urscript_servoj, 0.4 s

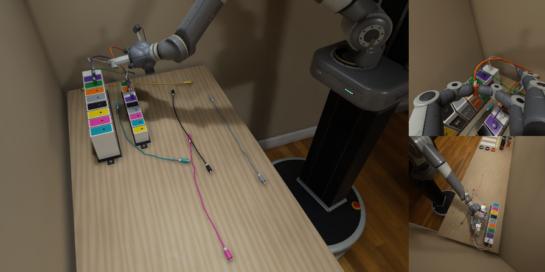R joints 35 49 3 97 32 -43 107, 723 -492 223, 66 -66 -36, -75 -57 -33, 5, tips 0 -17 156, 30 95 176, 0 11 159, -30 96 176. Torso joints 835. Base. Camera 929 532 813, -35 -62 -70, -87 50 0
servoj([0.6121, 0.8556, 0.0563, 1.6913, 0.5582, -0.7495, 1.8617])
rq_move(247)
set_thumb([0.000, -0.017, 0.156])
set_index([0.030, 0.095, 0.176])
set_middle([0.000, 0.011, 0.159])
set_ring([-0.030, 0.096, 0.176])
set_torso([0.835])
set_base([0.000, 0.000, 0.0000])

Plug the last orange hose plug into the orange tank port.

servoj([0.4823, 1.0822, -0.0147, 1.4477, 0.7509, -1.0140, 1.7466])
rq_move(255)
set_thumb([0.000, 0.003, 0.144])
set_middle([0.000, -0.021, 0.134])
set_base([0.000, 0.000, 0.0001])
